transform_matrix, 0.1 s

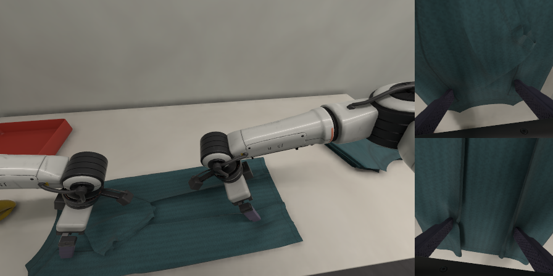R 386 -124 820, 7 -42 -91, 99 17 0, 128. L 301 355 820, -9 50 -86, -99 -17 0, 128. Base. Head 0 45. Camera 151 0 1306, 71 0 -71, 0 -100 0
right matrix: -0.153 0.985 0.075 0.386 0.893 0.170 -0.416 -0.124 -0.422 0.003 -0.906 0.820; gripper: 0.128
left matrix: 0.145 -0.986 -0.087 0.301 -0.851 -0.169 0.497 0.355 -0.505 0.002 -0.863 0.820; gripper: 0.128
base: 0.000 0.000 0.000
head: 0.001 0.786

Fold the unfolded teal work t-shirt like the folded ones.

right matrix: -0.116 0.992 0.057 0.377 0.899 0.129 -0.419 -0.127 -0.423 0.003 -0.906 0.819
left matrix: 0.110 -0.992 -0.066 0.314 -0.859 -0.128 0.496 0.355 -0.500 0.002 -0.866 0.818
head: 0.000 0.786
